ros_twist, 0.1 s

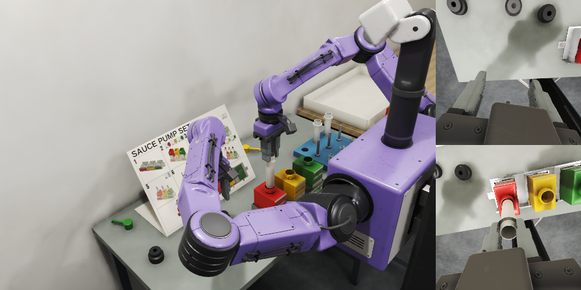R 386 50 242, 0 0 -100, -3 -100 0, 26. L 387 290 219, 0 0 -100, -26 -97 0, 68. Base. Camera -245 817 925, 63 -56 -54, -69 -72 -7

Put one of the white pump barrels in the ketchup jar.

right_twist: {linear: {x: 0.003, y: -0.001, z: -0.059}, angular: {x: 0.00, y: 0.00, z: 0.00}}
right_gripper: {position: 0.021}
left_twist: {linear: {x: 0.000, y: 0.000, z: 0.000}, angular: {x: 0.00, y: 0.00, z: 0.00}}
left_gripper: {position: 0.068}
cmd_vel: {linear: {x: 0.000, y: 0.000}, angular: {z: 0.00}}
